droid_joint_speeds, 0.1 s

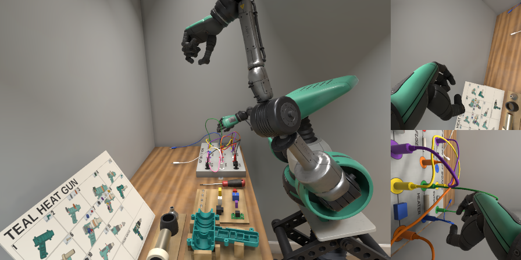R joints 146 130 -95 122 86 -65 -61, 395 -569 119, 50 -54 -68, 79 61 9, 14, tips 18 26 106, 18 67 108, 6 43 74, -10 40 67, -22 39 59. L joints 150 11 -39 45 63 -116 -15, 479 134 534, 34 20 -92, -72 68 -12, 13, tips 17 -27 107, 17 -66 107, 6 -44 75, -10 -40 66, -21 -39 59. Torso joints 147. Base. Camera 412 848 536, 10 -96 -27, -99 -9 -5

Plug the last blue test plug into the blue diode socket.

[-0.01, -0.01, 0.04, 0.02, 0.01, -0.02, 0.03, 0.86, 0.000, 0.000, 0.000, 0.000, 0.000, 0.000, 0.000, 0.000, 0.000, 0.000, 0.000, 0.000, 0.000, 0.000, 0.000, 0.00, 0.00, 0.00, 0.00, 0.00, 0.00, 0.00, 0.87, 0.000, 0.000, 0.000, 0.000, 0.000, 0.000, 0.000, 0.000, 0.000, 0.000, 0.000, 0.000, 0.000, 0.000, 0.000, 0.000, 0.000, 0.000, 0.00]
